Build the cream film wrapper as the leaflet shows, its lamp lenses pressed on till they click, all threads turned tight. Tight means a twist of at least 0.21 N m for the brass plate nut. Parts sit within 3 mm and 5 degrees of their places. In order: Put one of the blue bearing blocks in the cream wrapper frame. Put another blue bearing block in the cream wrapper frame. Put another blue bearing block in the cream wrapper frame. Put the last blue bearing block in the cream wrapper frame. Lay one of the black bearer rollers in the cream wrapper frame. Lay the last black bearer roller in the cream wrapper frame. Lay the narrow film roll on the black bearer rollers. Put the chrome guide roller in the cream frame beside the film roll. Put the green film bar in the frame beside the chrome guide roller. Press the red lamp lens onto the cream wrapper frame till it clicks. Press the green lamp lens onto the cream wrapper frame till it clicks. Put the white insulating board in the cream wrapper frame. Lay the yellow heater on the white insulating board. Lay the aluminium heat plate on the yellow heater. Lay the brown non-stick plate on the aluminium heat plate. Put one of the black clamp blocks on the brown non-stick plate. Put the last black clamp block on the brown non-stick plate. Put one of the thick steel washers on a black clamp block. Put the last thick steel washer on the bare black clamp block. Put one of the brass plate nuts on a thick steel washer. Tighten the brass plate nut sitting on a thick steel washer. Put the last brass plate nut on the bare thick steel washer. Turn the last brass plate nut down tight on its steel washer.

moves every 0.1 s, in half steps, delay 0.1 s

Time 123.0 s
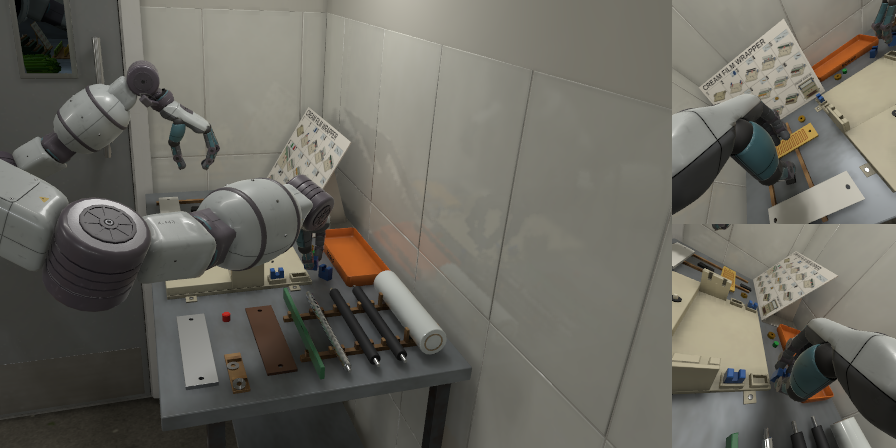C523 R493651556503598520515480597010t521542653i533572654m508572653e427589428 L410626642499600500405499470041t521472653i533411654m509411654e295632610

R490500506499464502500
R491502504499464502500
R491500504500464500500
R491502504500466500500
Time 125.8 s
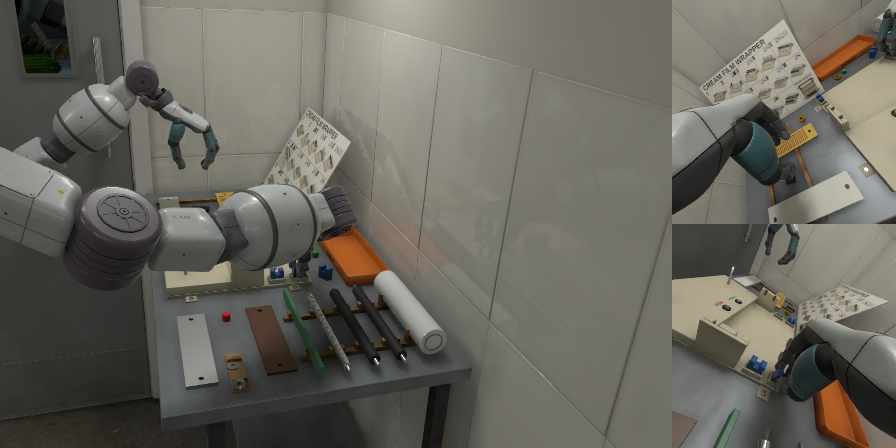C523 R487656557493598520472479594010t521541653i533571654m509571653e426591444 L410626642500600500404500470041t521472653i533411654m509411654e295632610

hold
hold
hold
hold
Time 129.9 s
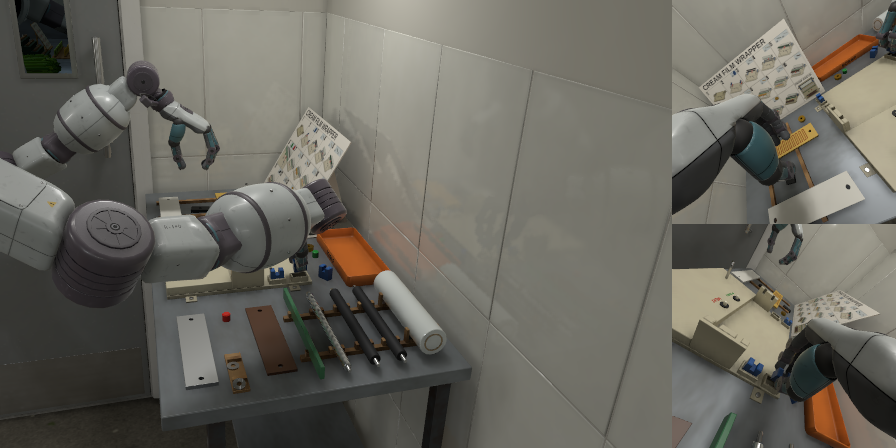C523 R487653557504597523472479594010t521542653i534572654m509573654e426593436 L410626643500600500405499470041t521472653i533411654m509411654e294633610

R500500500497498510500
R502502501495498516500
R503504499493498519500
R502506501495496516500
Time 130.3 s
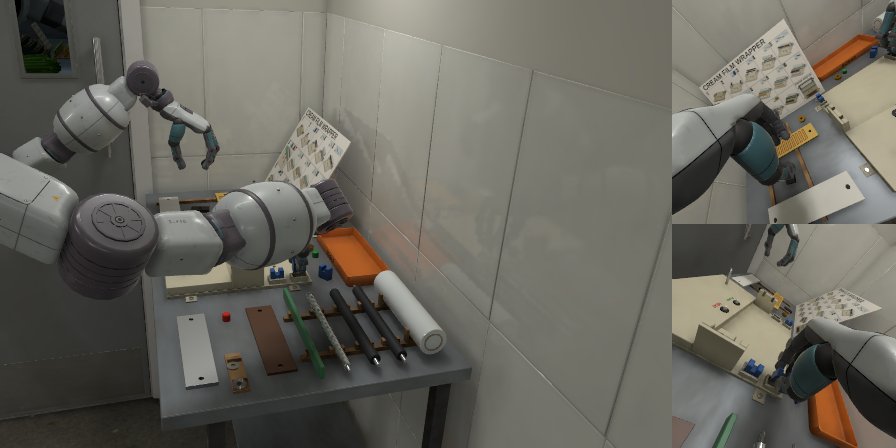C523 R487653557496598520473479594010t521542653i534572654m509573654e426592440 L410626642500600500405499470041t521472653i533411654m509411654e295633610

R500508500498498508500
R500510500
R501510498
R500510500
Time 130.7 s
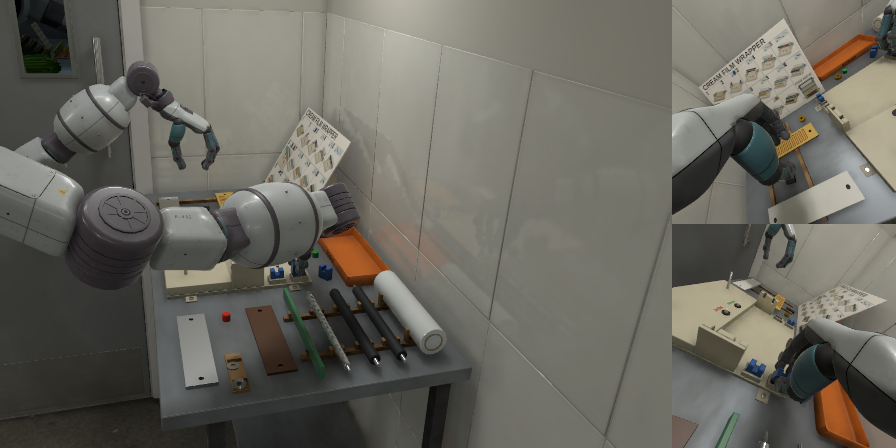C523 R487655557490598519473479594010t521542653i534572654m509573654e426591445 L410626643500600500405499470041t521472653i533411654m509411654e294633610

R500510500
R498514499
R498518499
R498520499
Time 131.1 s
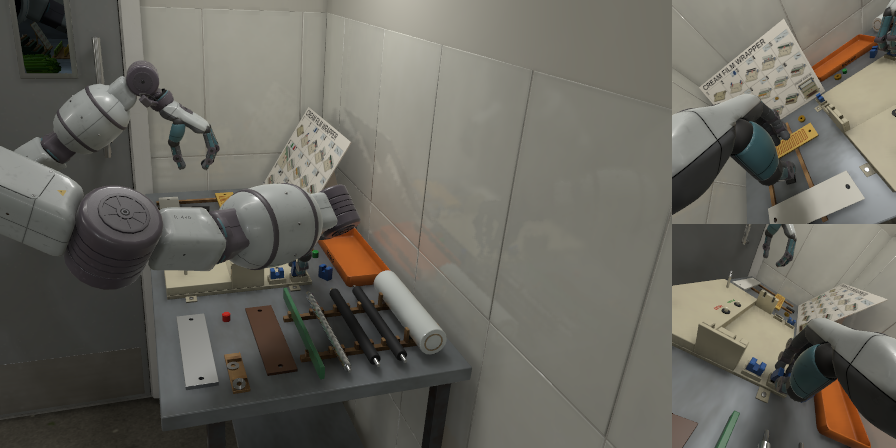C523 R487656557490598519473479594010t521543653i534572654m509573654e426591446 L410626642500600500405500470041t521472653i533411654m509411654e294632610

hold
R500502500
Rt503516495
hold
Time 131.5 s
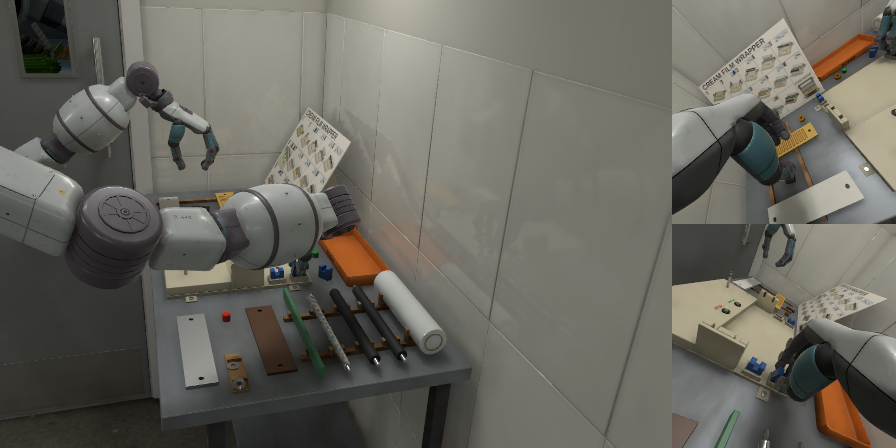C523 R487656557490598519473479594010t521543653i534573654m509573654e426591446 L410626642499600500405499470041t521472653i533411654m509411654e294633610

R498502499
hold
hold
R497498501
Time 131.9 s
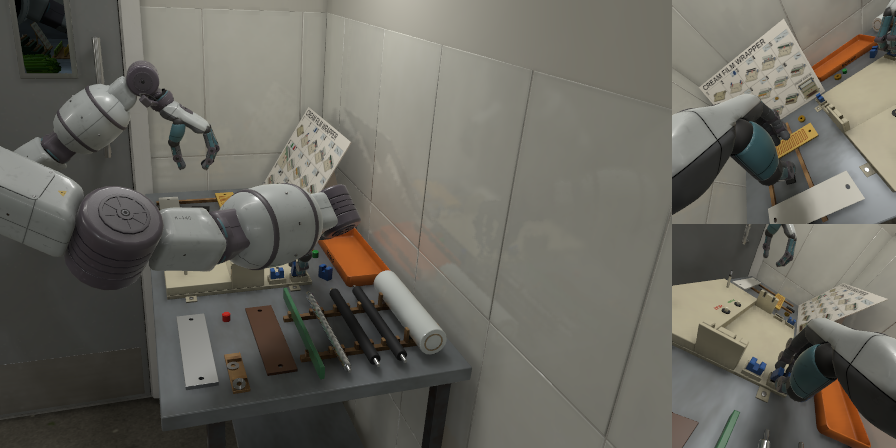C523 R487656557490598519473479594010t522543653i534573654m509573654e426591446 L410626642500600500405500470041t521472653i533411654m509411654e294633610

R497492501
R498486499
R501484498
hold
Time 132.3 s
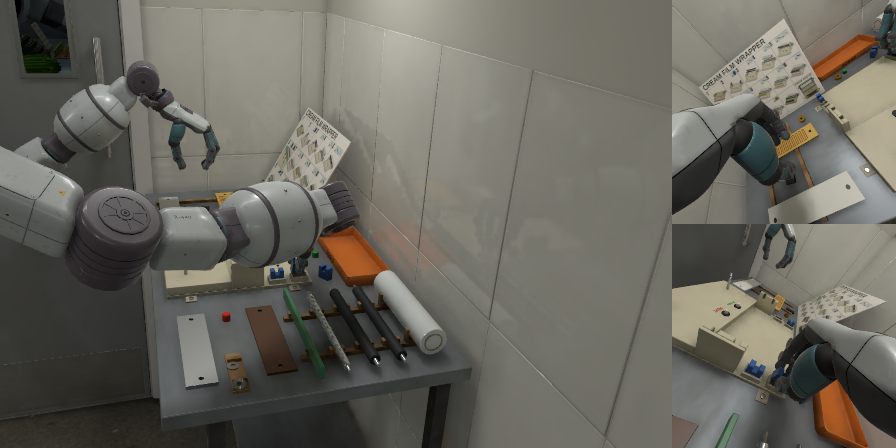C523 R487653557490598519473479594010t522543653i534573654m509573654e426591445 L410626643500600500405500470041t521472653i533411654m509411654e295633610

R500498500 L500502500
hold
hold
R499504506488500493500
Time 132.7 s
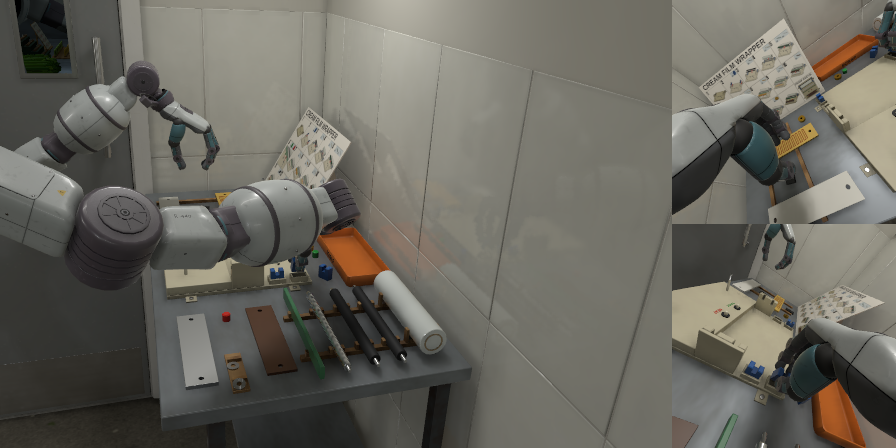C523 R487653557490598519473479594010t522543653i534573654m509573654e426591444 L410626643500600500405499470041t521472653i533411654m509411654e294633610

R497506510474500485500
R496504514471498483500
R498508511472500484500
R498506508483500490500
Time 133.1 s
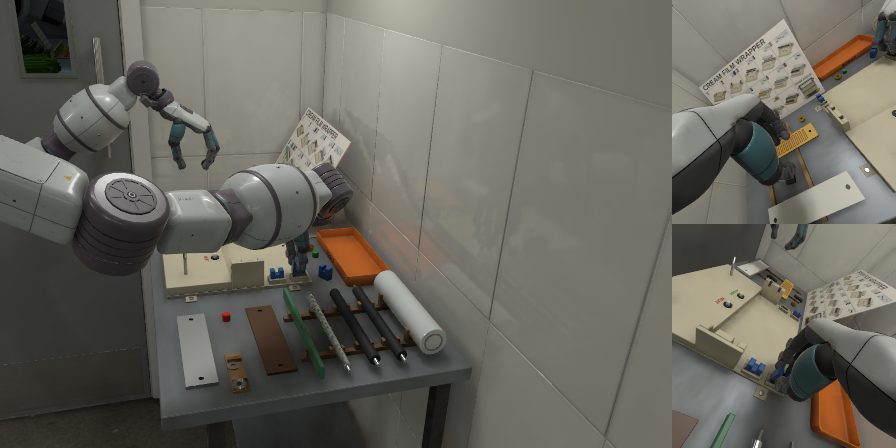C523 R487654558500600502471498596010t522543653i534573654m509573654e428586447 L410626643500600500405499470041t521472653i533411654m509411654e295632610

hold
hold
hold
hold
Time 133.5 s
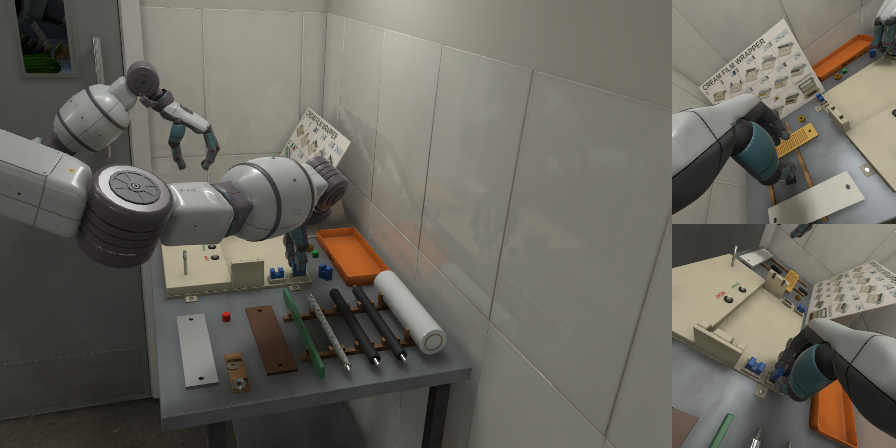C523 R487655558503600497472504596010t522543653i534573654m509573654e429584449 L410626642500600500405499470041t521472653i533411654m509411654e294633610

R500502500
R502504497
R500504496
R500506496
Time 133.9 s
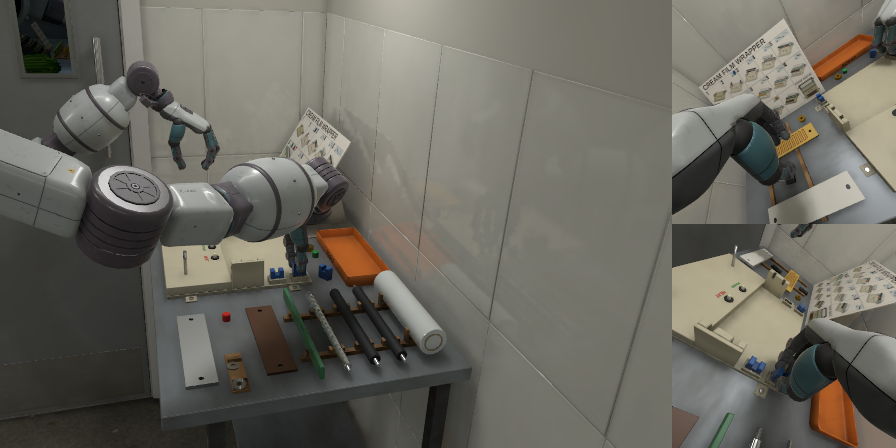C523 R487655558503600497472504596010t522543653i534573654m509573654e429584449 L410626643500600500405499470041t521472653i533411654m509411654e294633610

R500508500
R500510500
R500512500
R501512498e500498500
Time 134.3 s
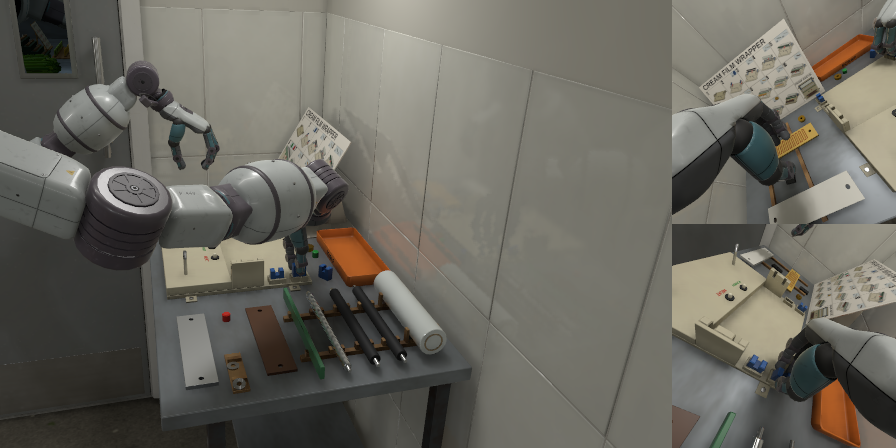C523 R487657558503600497472504596010t521543653i534573654m509573654e429585449 L410626643500600500405500470041t521472653i533411654m509411654e294633610

R501510498
R501508498
R501508498
R501506498
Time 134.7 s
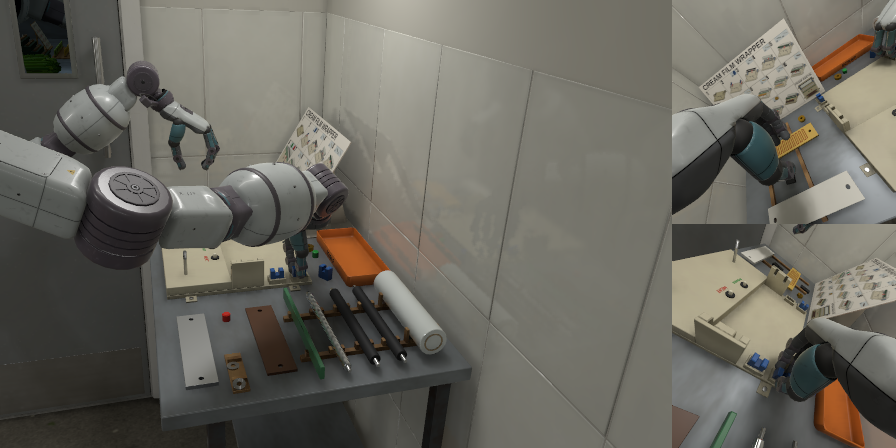C523 R487658558503600497471504596010t522543653i534573654m509573654e429585450 L410626643500600500405499470041t521472653i533411654m509411654e294632610

R501506498500502500500
hold
hold
R501504498t501508498i499495499m500496499
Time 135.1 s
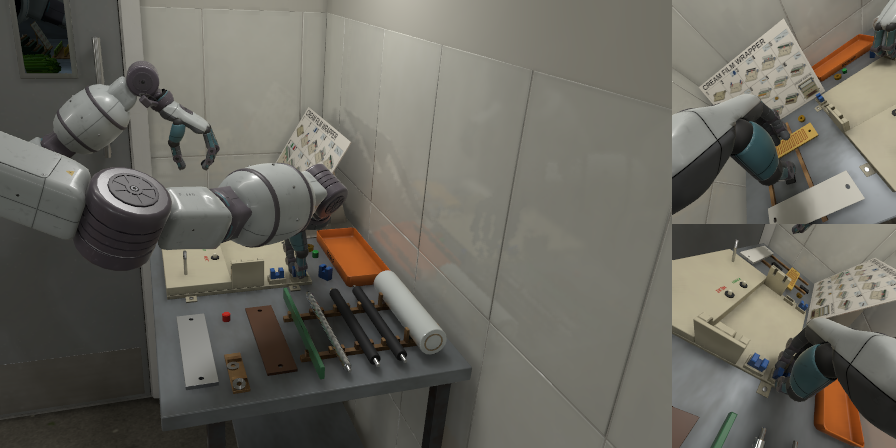C523 R487658558503600497472503596010t522543653i534573654m509573654e429585449 L410626642500600500405499470041t521472653i533411654m509411654e294633610

Rt500499500i500499500m500499500
Ri500501500m500501500
hold
Rt500500499i500501500m500502500
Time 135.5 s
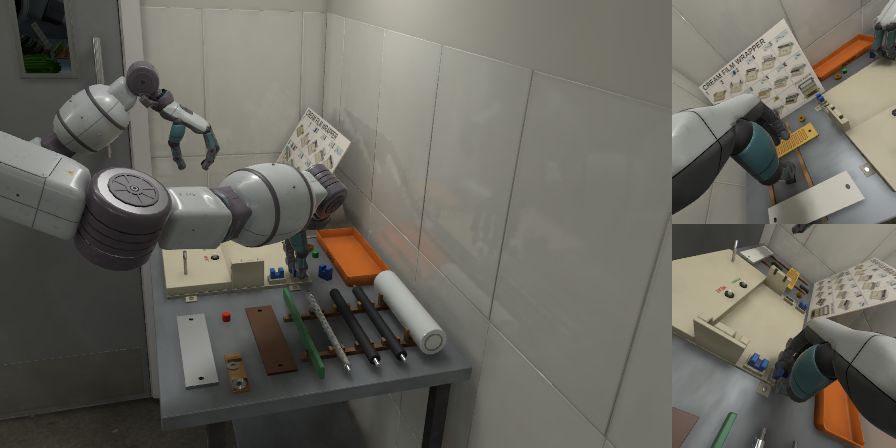C523 R487658558503600497472504596013t521540653i534574655m509574653e429585449 L410626642500600500405499470041t521472653i533411654m509411654e294633610

R501502498i500502500
Rt500496500i500506500m500506501
R500496500t500491500i500511499m500511501
R499470502t500493501i500508500m500512501
R499444502500502500500t500500501i500499500m500501501
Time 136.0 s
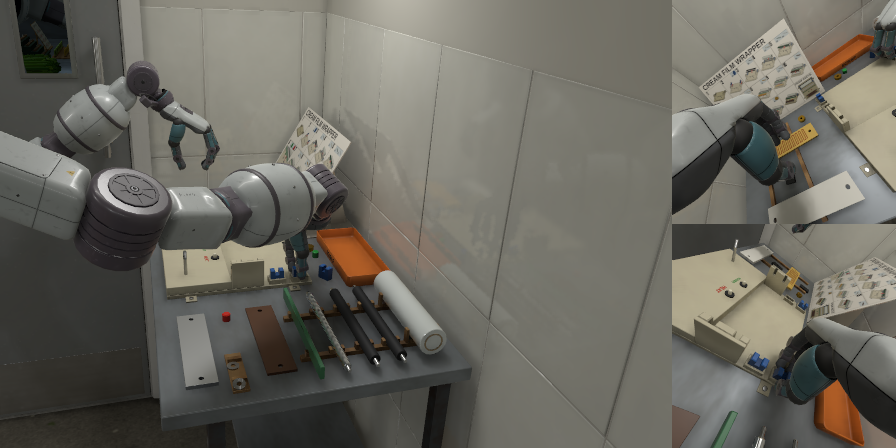C523 R487658558503600497472504596023t521536653i534580654m509580654e429585449 L410626642500600500405499470041t521472653i533411654m509411654e294633610

R509446501503512499500m500495500
R514470499505522499500
R514488499507530500500e503500463
R513494501510534499500e501502459
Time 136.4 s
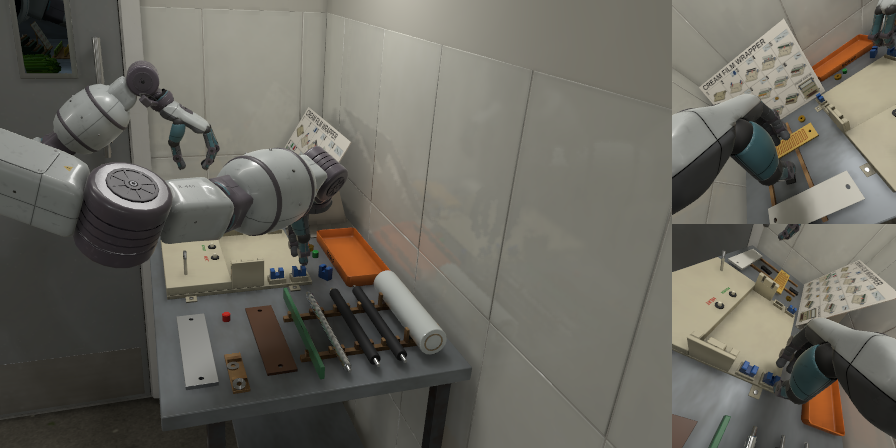C523 R488649558504600498481502598024t521536654i534580654m509580654e430582444 L410626643500600500405499470041t521472653i533411654m509411654e294633610

R512496500510536499500
R510494499510536499500
R511496497510536499500
R512496500510536499500
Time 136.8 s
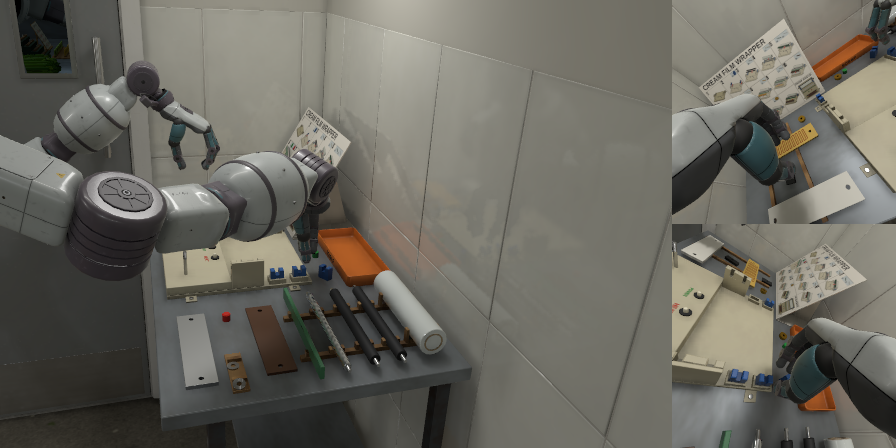C523 R491647558504600503507496600023t521536654i534579654m509579654e430583436 L410626643500600500405500470041t521472653i533411654m509411654e294632610

R514496499509536496500
R513496501509534496500
R512496500508534498500
R512496500508536498500
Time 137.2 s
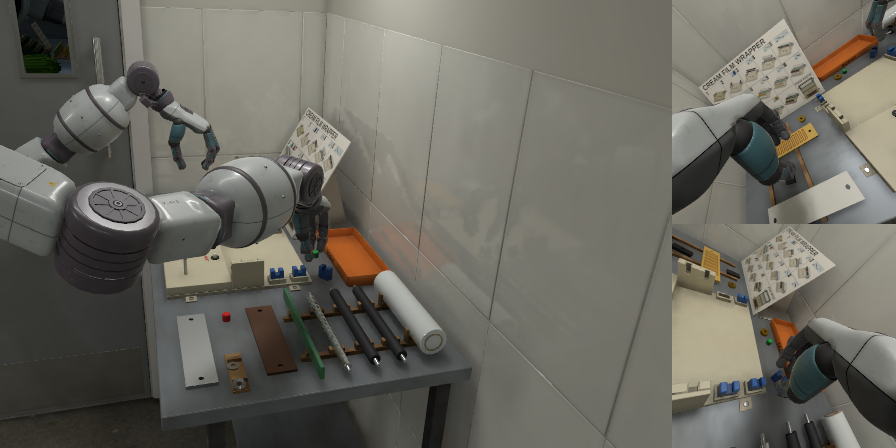C523 R494646558507599509534489594023t521536654i534579654m509579654e429584430 L410626642500600500405500470041t521472653i533411654m509411654e294632610

R513496501509536496500
R514496499509536496500
R514496499508536498500e489524498
R513496501508534498500e489522503
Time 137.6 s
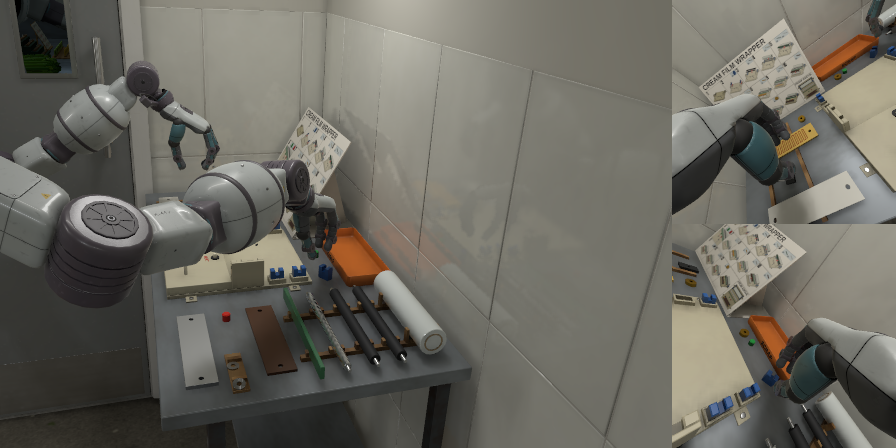C523 R497645558511599513557483580023t521536654i534579654m509579654e427588428 L410626643500600500405499470041t521472653i533411654m509411654e294632610

R508496502505520499500
hold
hold
hold
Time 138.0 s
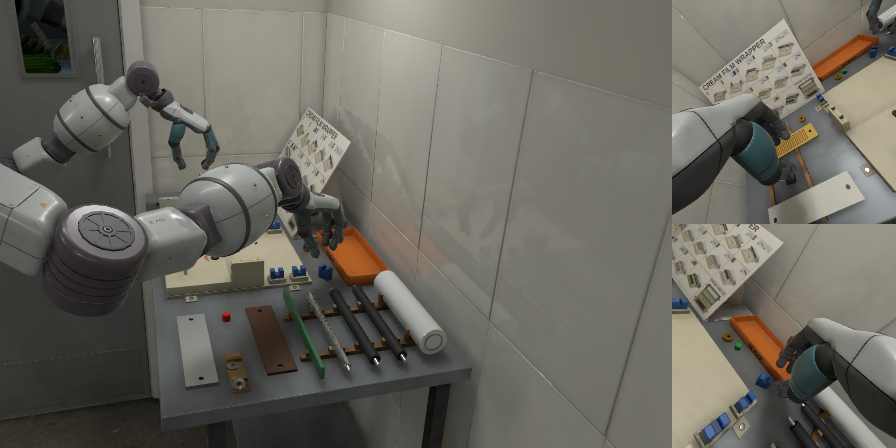C523 R499644559514598515569480569023t521536654i534579654m509579654e426591428 L410626643500600500405500470041t521472653i533411654m509411654e294632610

R501522510498498499500
R505542519500496500500
R506552522500494500500
R506544517500494500500
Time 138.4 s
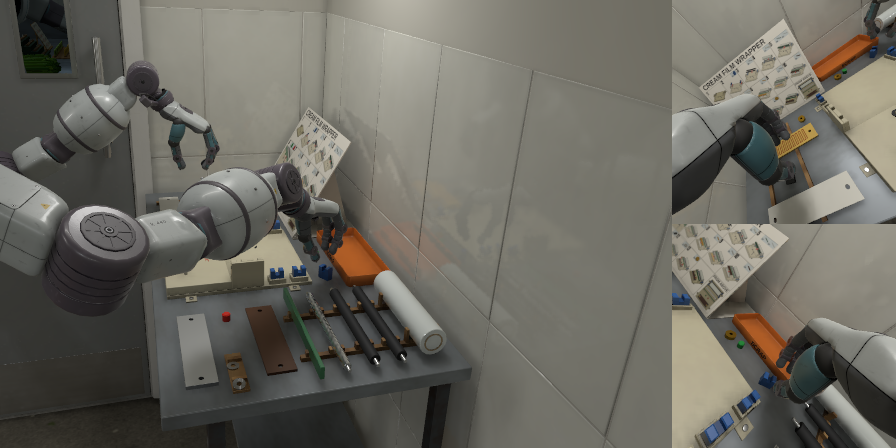C523 R500649561514598515568480570023t521536654i534579654m509579654e425593431 L410626642500600500405499470041t521472653i533411654m509411654e294632610

R504538514
R505534507
R503530506
R502524504
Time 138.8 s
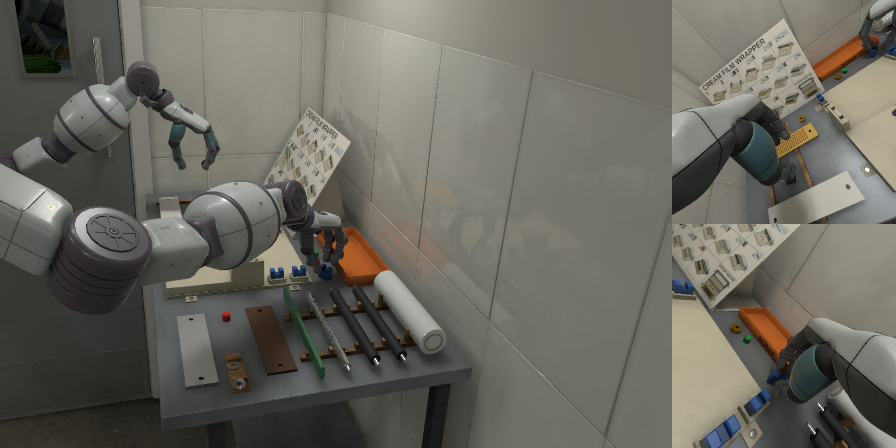C523 R501658564513598515566480572023t521536654i534579654m509579654e424595436 L410626643500600500405499470041t521472653i533411654m509411654e294632610

R502512501
hold
R500500500
Rt500503499i500499500m500499500
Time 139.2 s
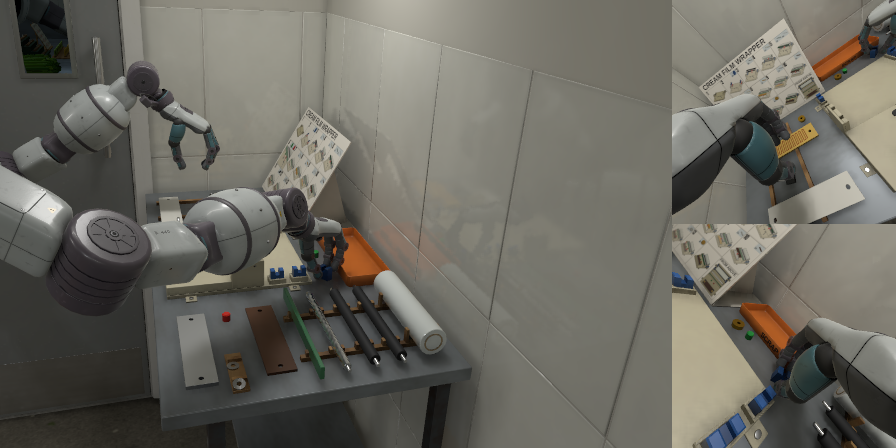C523 R501661564513598515566480572023t521536654i534579654m509579654e423597437 L410626643500600500405500470041t521472653i533411654m509411654e294632610

Rt500506499i500496500m500496500
Rt500505500i500495500
Rt500504500i500495500m500496500
Rt500499500i500495500m500496500
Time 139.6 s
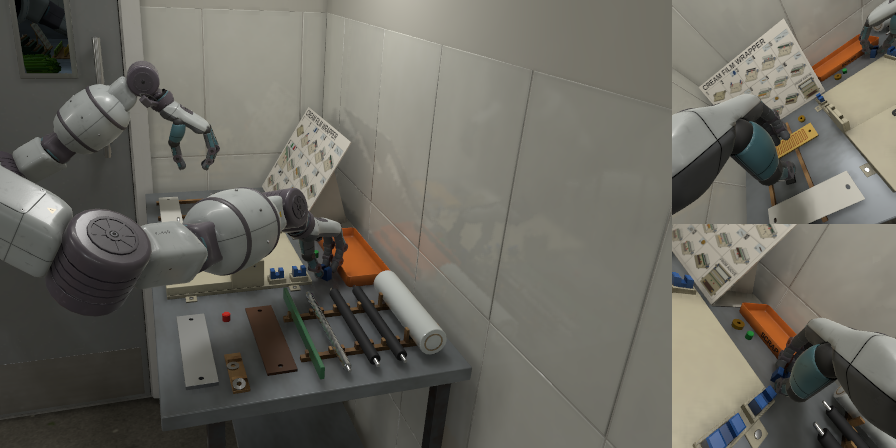C523 R501661564513598515566480572015t521541653i534576655m509576654e423597437 L410626643500600500405499470041t521472653i533411654m509411654e294632610

Rt500501500i500499500m500501500
Rt501508498i499498499m500498499
Rt502516496i499496498m500496498
Rt502518494i498492497m499493497
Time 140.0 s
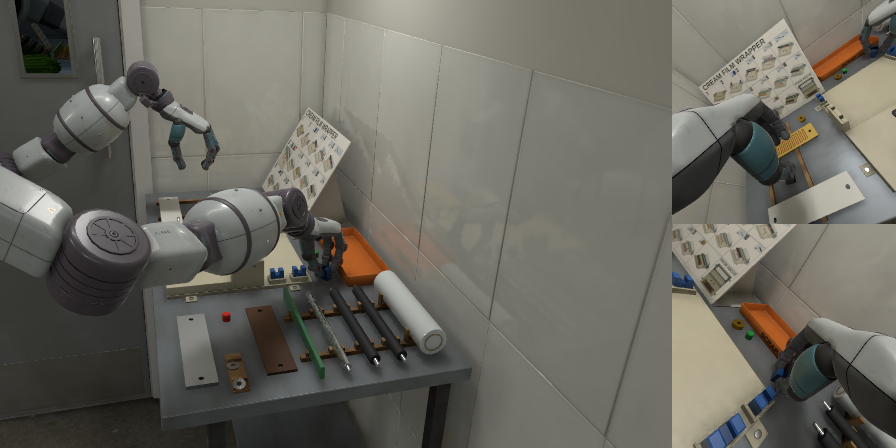C523 R501661564513598515566480572013t521542653i534574655m509575654e423597437 L410626642500600500405499470041t521472653i533411654m509411654e294632610

Rm499493497
Ri499491497m499492497
hold
hold
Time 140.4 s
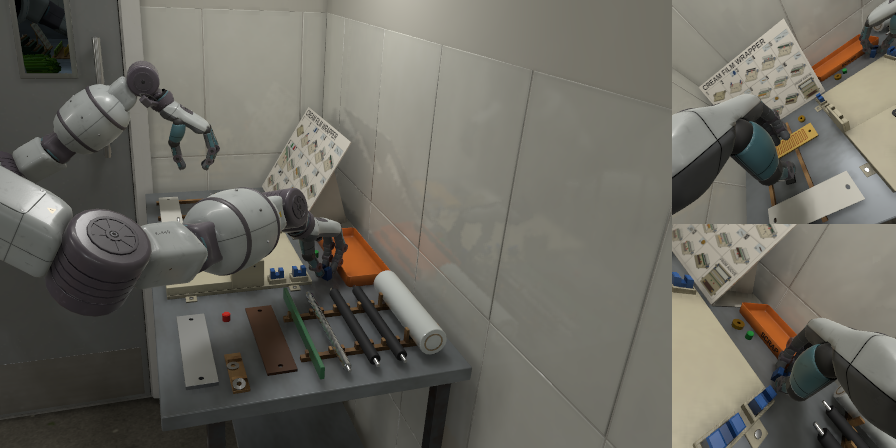C523 R501661564513598515566480572011t522543653i534574654m508574654e423597437 L410626642500600500405499470041t521472653i533411654m509411654e294632610

R499470502
R494444506500498500500e515474490
R481450524500490500500e516470500
R464478542500480500500
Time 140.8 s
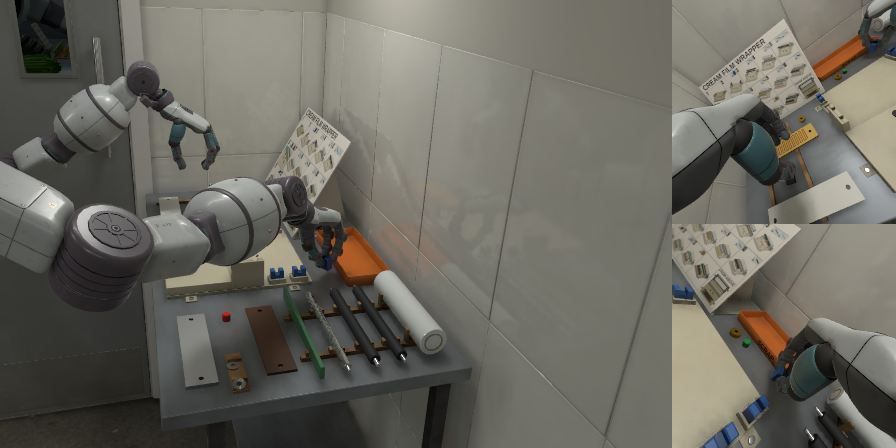C523 R500653566514598515565479573011t521543653i534574654m508574654e425594436 L410626643500600500405500470041t521472653i533411654m509411654e294632610

R455494553500470500500
R453494556500466500500
R449496560499464502500
R447496564499464502500
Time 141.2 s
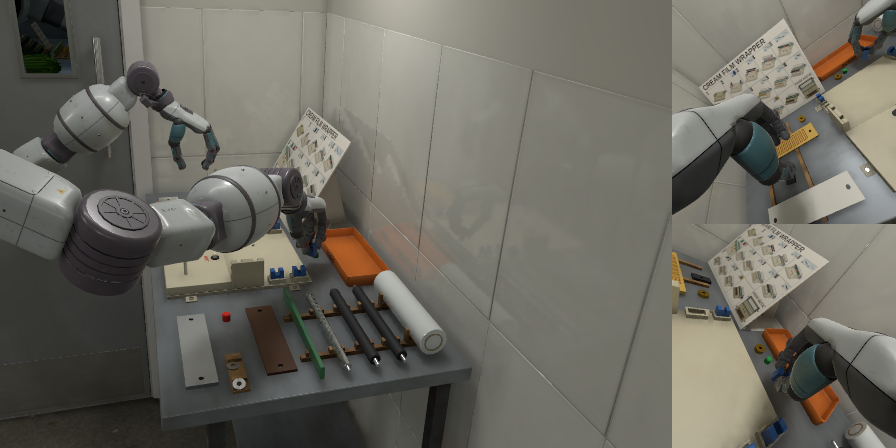C523 R490652577510598517547480586011t522543653i534574654m508574654e427591441 L410626643500600500405499470041t521472653i533411654m509411654e294632610

R447496564502464501500
R444500564502464501500
R446498566500464500500
R446494566499464502500
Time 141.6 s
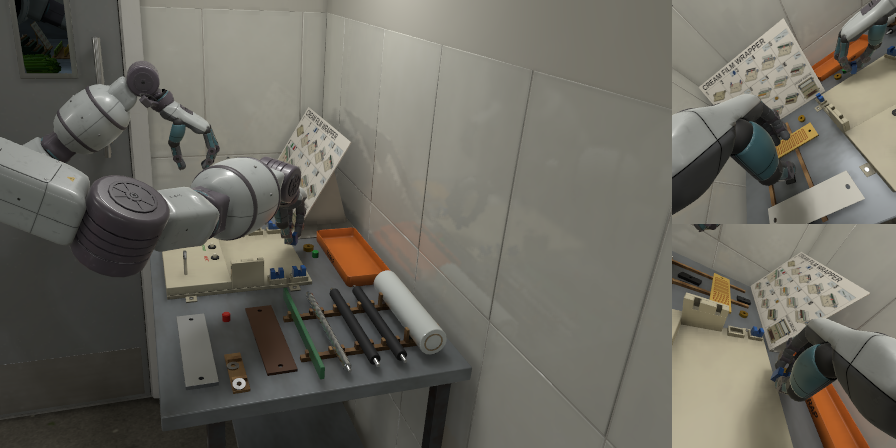C523 R478651591505598520522480595011t522543653i534574654m508574654e427589451 L410626642499600500405499470041t521472653i533411654m509411654e294633610

R446496566501464503500e487498569
R445498563502464501500e483498573
R448498562500464500500e477500579
R449498560500464500500e474494584
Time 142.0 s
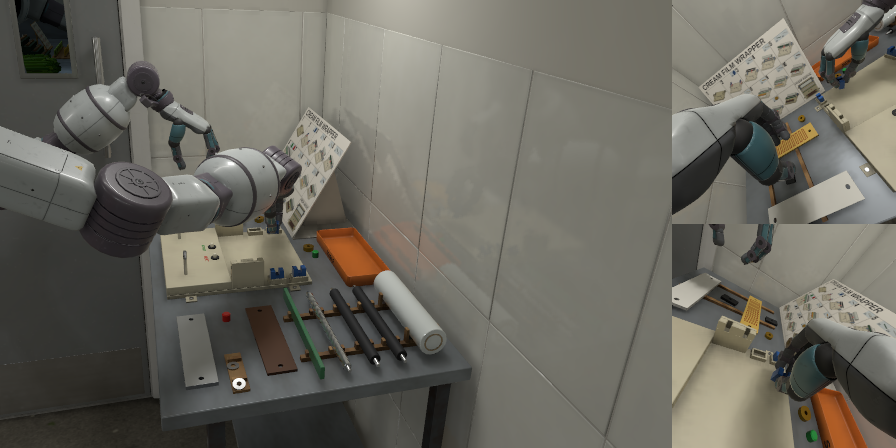C523 R466650605499598521495479598011t522543653i534574654m508574654e424589466 L410626643500600500405499470041t521472653i533411654m509411654e294633610

R453504553499466502500e477484584
R464502546500470500500e481472579
R473510535500480500500e486476559
R479518525e492486534
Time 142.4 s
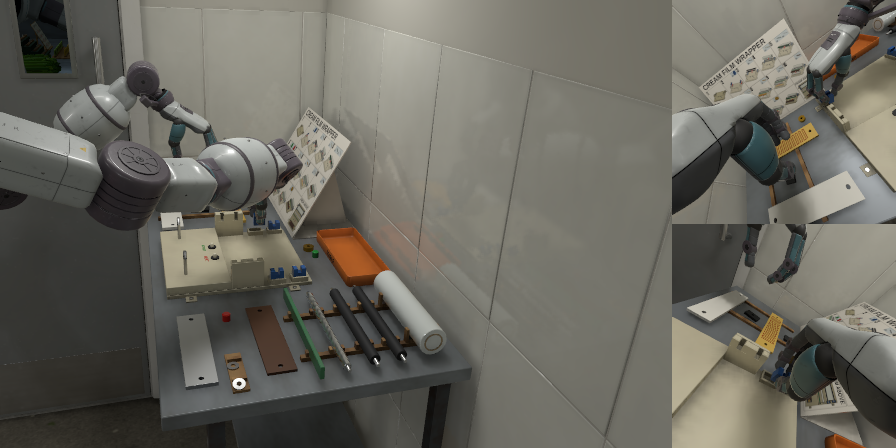C523 R456651617494598520472479594011t522543653i534574654m508574654e419585484 L410626643500600500405499470041t521472653i533411654m509411654e294632610

R488512512
hold
hold
hold
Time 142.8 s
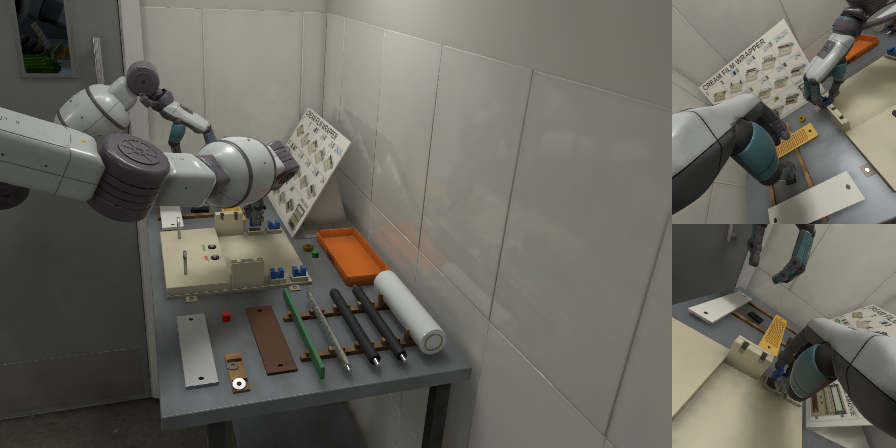C523 R454653619493598520471479593011t522543653i534574654m508574654e417583488 L410626642500600500405499470041t521472653i533411654m509411654e294632610

R499504502489498498500e500476521
R498506503480496495500e498454543
R498502508476496493500
R497506505478496494500
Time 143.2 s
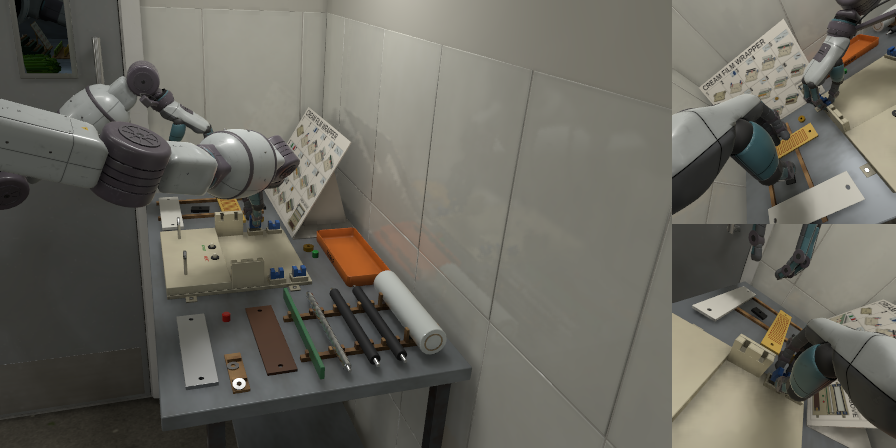C523 R454654619495599510469489594011t522543653i534574654m508574654e417579493 L410626642500600500405500470041t521472653i533411654m509411654e294632610

R498504503486498496500
hold
hold
hold
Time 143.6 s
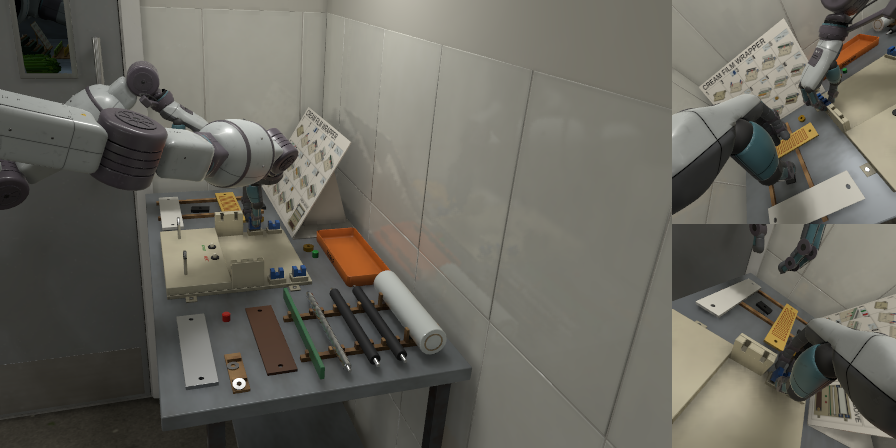C523 R454654619497600502467498594011t522543653i534574654m508574654e414575500 L410626643500600500405499470041t521472653i533411654m509411654e294632610

hold
R502502501
R503504499501498498500
R501506498
